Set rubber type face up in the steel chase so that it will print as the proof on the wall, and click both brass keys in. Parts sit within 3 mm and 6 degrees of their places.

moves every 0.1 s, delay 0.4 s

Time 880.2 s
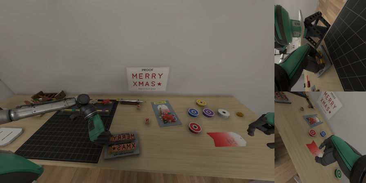C536 R606586292500600500454500589018t515524624i516570626m506544574r490540566l478539560e622539188 L463611310558581508489498599007t515469624i515439625m506455563r490457556l478458551e381545275 E517529

Lt500502500i500498500
Lt500502500i500498500
Lt500505500i500495500m500500502r500501501l500501501
Li500495500r500501502l501503503
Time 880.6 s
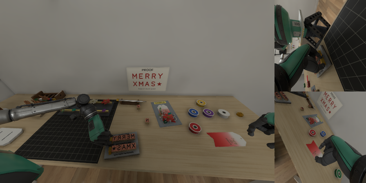C536 R606586292500600500454500589018t515524624i516570626m506544574r490540566l478539560e622539188 L463611310558581508489498599009t515470624i515437625m506455563r490457556l478458551e381545275 E517529

Lm500501507r500502506l500501503
Lm500500506r500501504l501501505
L500500500500500501500m500501504r500503504l501501504
L501498500499500508500m500500502r500502503l501500502
